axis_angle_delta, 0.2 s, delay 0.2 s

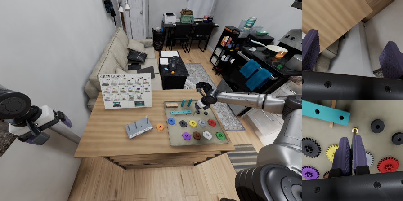R 342 -628 116, 25 -6 -97, -24 -97 0, 7. L 585 137 376, 0 0 -100, 0 100 0, 94. Base. Head -40 50. Camera 219 -49 750, 49 -41 -77, -64 -77 0

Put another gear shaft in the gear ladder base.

right position: -1.1 0.9 0.9; rotation: 0.49 0.79 0.38 0.2; gripper: 0.0
left position: 0.0 0.0 -0.1
head: 0.1 0.0
